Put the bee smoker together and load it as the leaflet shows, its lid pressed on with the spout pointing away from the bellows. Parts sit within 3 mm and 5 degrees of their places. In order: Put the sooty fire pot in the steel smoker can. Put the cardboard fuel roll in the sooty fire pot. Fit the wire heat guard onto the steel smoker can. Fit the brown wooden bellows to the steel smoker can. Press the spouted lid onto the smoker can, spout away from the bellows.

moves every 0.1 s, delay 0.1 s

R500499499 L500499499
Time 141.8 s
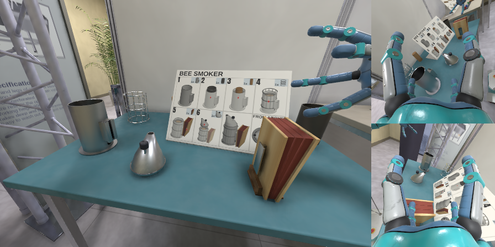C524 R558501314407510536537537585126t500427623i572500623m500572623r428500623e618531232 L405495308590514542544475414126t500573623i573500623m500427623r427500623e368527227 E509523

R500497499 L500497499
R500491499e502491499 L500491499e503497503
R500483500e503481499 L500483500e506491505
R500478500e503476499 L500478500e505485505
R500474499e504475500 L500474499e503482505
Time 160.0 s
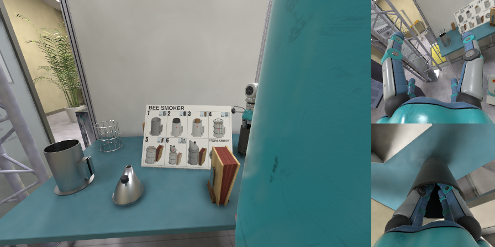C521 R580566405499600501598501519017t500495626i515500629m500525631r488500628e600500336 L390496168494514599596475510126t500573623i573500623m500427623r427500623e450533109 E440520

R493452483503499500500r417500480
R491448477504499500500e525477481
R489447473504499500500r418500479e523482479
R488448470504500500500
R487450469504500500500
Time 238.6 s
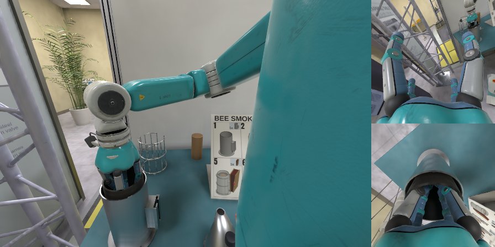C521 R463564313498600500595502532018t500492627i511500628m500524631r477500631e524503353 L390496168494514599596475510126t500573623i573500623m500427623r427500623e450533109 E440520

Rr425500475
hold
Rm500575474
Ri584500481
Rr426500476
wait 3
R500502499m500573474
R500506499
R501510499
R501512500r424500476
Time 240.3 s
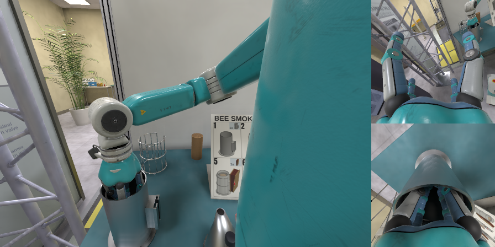C521 R463572313498600500595501532017t500492627i510500628m500522630r480500630e524507352 L390496168494514599596475510126t500573623i573500623m500427623r427500623e450533109 E440520

hold
Rm500576474r423500475
hold
hold
Ri585500481m500577474
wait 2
Rr424500475
Rt500442499i558500497m500544493r453500495
Rt500457503i550500499m500536496r462500498
Rt500486504i529500503m500516500r476500501
Rt500512496i515500503m500505501r496500501
Rt500533483i505500502m500502501r502500500
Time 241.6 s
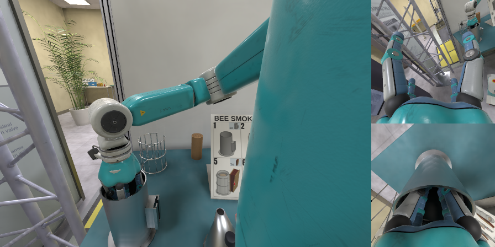C521 R463572313498600500595501532021t500488629i510500628m500522631r474500632e524507352 L390496168494514599596475510126t500573623i573500623m500427623r427500623e450533109 E440520

R501501500t500538479i504500501m500495500r503500500
Rt500525485i502500501r504500499
Ri502500501r505500499
Ri504500501r506500499
R501498500i503500501m500495499
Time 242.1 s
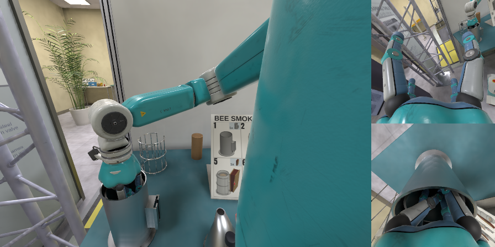C521 R463572313498600500595501532000t500519614i516500630m500525632r480500631e524507352 L390496168494514599596475510126t500573623i573500623m500427623r427500623e450533109 E440520

R501494500t500504497m500496499r502500500
R500488500t500503497
R500483500m500494499
R500479499i499500499
R500469500r499500500
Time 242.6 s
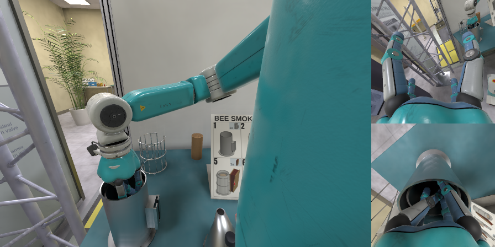C521 R463567313498600500595501532000t500518614i519500631m500524632r482500631e524504353 L390496168494514599596475510126t500573623i573500623m500427623r427500623e450533109 E440520

R500460500
R501460500r499500500
R501466500m500498499r500500499
R500475500r501500500
R500485500m500495498
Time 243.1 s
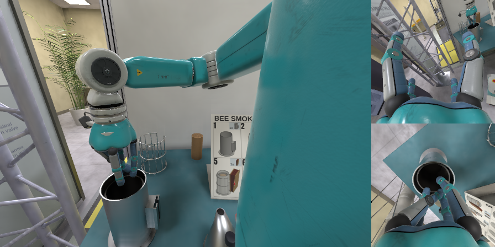C521 R463549313498600500595502532000t500518615i518500630m500524631r482500630e523495356 L390496168494514599596475510126t500573623i573500623m500427623r427500623e450533109 E440520

R501493500m500494498
R501497499m500493498
Rm500496499r499500500
Rm500497500r500500499
R500499500t500505495m500499499r498500500
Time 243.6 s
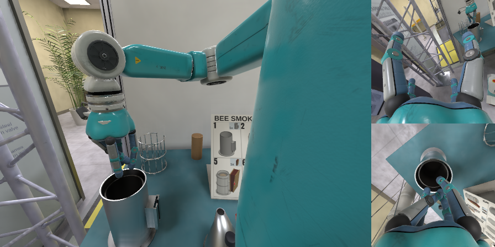C521 R464546313499600500595501532000t500519614i518500630m500523630r482500631e522494356 L390496168494514599596475510126t500573623i573500623m500427623r427500623e450533109 E440520

Rt500493505i508500502m500506501r490500502
Rt500466516i527500501m500523500r472500501
Rt500438519i544500497m500540496r456500496
Rt500418507i547500492m500544492r454500492
Ri535500491m500533491r465500491
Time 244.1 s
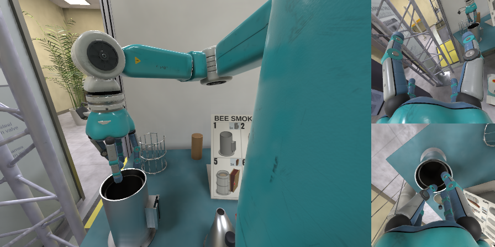C521 R463546313499600500595501532056t500479631i546500631m500548631r454500631e522494356 L390496168494514599596475510126t500573623i573500623m500427623r427500623e450533109 E440520

Rt500465492
Rt500485494m500508497
Rt500494496m500503499
R500499501t500501497i497500499m500496500r503500499
R500498506501500501500t500511499i488500500m500488500r512500500
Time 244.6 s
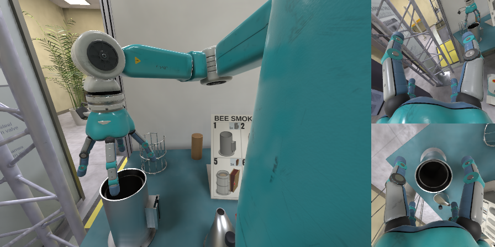C521 R463546313499600500595501533126t500428624i572500623m500573623r427500623e522494356 L390496168494514599596475510126t500573623i573500623m500427623r427500623e450533109 E440520

R501497514502499502500t500512500m500488500
R502496528503496504500t500511500i489500500m500489500r511500500
R501494541505494506500t500507500i489500500m500489500r510500500
R501493551507494507500t500505500i489500500m500489500r511500500
R502493556508493507500t500504500i489500500m500489500r511500500
